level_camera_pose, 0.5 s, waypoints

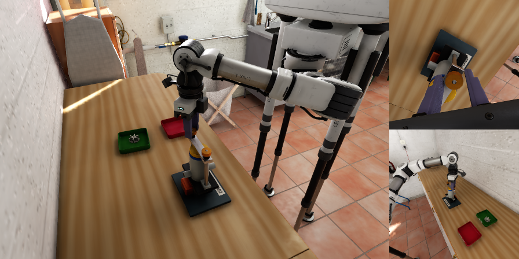R -18 424 569, 0 100 0, 43 0 90, 34. Base. Camera 1561, -1 60 80, 100 2 0
R496606392500600500543500590034 B500500500

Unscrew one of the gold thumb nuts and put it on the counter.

R496606392500600499600500498034
